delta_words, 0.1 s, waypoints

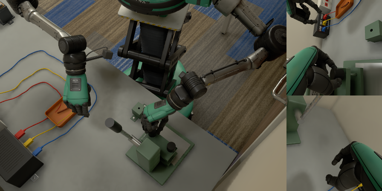R -217 803 406, 0 100 -7, 0 -7 -100, 14, tips 15 27 124, 15 67 125, 6 44 74, -9 40 66, -21 39 59. L -3 852 345, -10 88 -46, 99 8 -7, 10, tips 14 -30 124, 15 -65 125, 7 -44 69, -10 -40 61, -21 -39 55. Base. Camera 958, -4 87 49, 100 4 0

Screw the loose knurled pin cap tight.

R away 1 ccw 1 open 1t500499500i500500501m500500499r500500499l500500500 L right 1 up 1 cw 32 tipleft 1 close 10t502483495i502519494m500500497r500499496l500500498 B500500500
